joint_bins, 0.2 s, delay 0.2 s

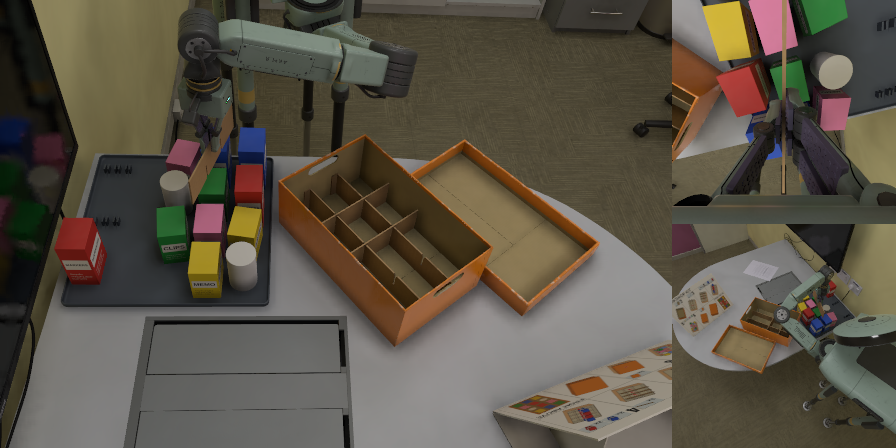R joints -10 111 67 106 63 104 -68, 506 -319 225, 0 -1 -100, -58 -81 1, 2. Torso joints 554. Base. Camera 1389 -469 1098, -55 28 -79, 37 93 6

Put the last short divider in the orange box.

106 130 129 124 128 127 165 0 128 128 128 128
